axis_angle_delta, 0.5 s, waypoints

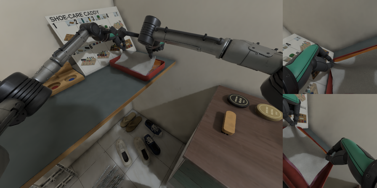R 704 106 87, 36 7 -93, 93 -9 35, 0, tips 17 42 125, 18 55 127, 7 45 63, -10 43 56, -22 42 51. L 796 290 87, 39 -18 -90, -90 16 -42, 0, tips 13 -39 125, 17 -53 126, 7 -45 62, -10 -43 56, -22 -42 51. Base. Head 14 30. Camera 192 22 312, 70 21 -69, 24 -97 -6

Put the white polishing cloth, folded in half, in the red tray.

right position: 1.9 -1.0 -2.6; rotation: -0.13 -0.75 -0.65 1.4; gripper: 0.0; thumb: 0.0 1.9 -0.8; index: 0.2 -2.3 -1.0; middle: 0.0 0.0 0.0; ring: 0.0 0.0 0.0; little: 0.0 0.0 0.0
left position: 1.9 -1.0 -2.5; rotation: -0.03 -0.69 0.72 1.3; thumb: 0.3 -2.0 -0.7; index: 0.3 1.9 -0.8; middle: 0.0 0.0 0.0; ring: -0.1 0.0 -0.1; little: 0.0 0.0 0.0
base: 0.0 0.0 0.0
